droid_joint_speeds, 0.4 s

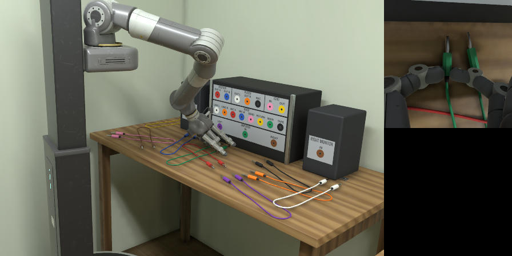R joints 46 99 43 115 35 -73 29, 567 31 9, 58 -7 -81, 9 -99 14, 7, tips 0 -18 157, 30 113 167, 0 13 159, -30 114 166. Torso joints 984. Camera -419 -1528 599, 47 84 -27, 88 -48 3

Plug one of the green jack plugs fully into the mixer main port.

[0.00, 0.00, 0.00, 0.00, 0.00, 0.00, 0.00, 1.00, 0.000, 0.000, 0.000, 0.000, -0.002, 0.001, 0.000, 0.000, 0.000, 0.000, -0.005, 0.003, 0.000]
